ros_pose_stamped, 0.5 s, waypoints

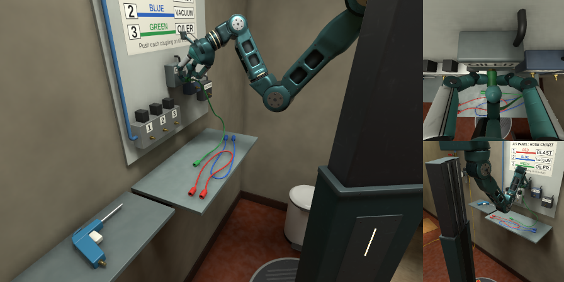R 292 465 313, 27 50 -82, 54 -78 -30, 20, tips 0 -19 147, 12 7 148, 18 -11 99. Base. Camera -583 418 502, 89 -3 -45, -5 -100 -2
pose: {position: {x: 0.2915, y: 0.4648, z: 0.3133}, orientation: {x: -0.922, y: -0.246, z: -0.203, w: 0.217}}
gripper: {position: 0.0196}
thumb: {thumb_x: 0.0000, thumb_y: -0.0194, thumb_z: 0.1471}
index: {index_x: 0.0118, index_y: 0.0068, index_z: 0.1479}
middle: {middle_x: 0.0184, middle_y: -0.0106, middle_z: 0.0992}
base: {forward: 0.0000, left: 0.0000, turn_left: 0.000}

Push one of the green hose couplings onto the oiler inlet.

pose: {position: {x: 0.2949, y: 0.4675, z: 0.3133}, orientation: {x: -0.921, y: -0.244, z: -0.208, w: 0.220}}
gripper: {position: 0.0046}
thumb: {thumb_x: 0.0000, thumb_y: -0.0038, thumb_z: 0.1379}
index: {index_x: -0.0040, index_y: -0.0025, index_z: 0.1378}
middle: {middle_x: 0.0185, middle_y: -0.0103, middle_z: 0.0992}
base: {forward: 0.0002, left: 0.0000, turn_left: 0.000}
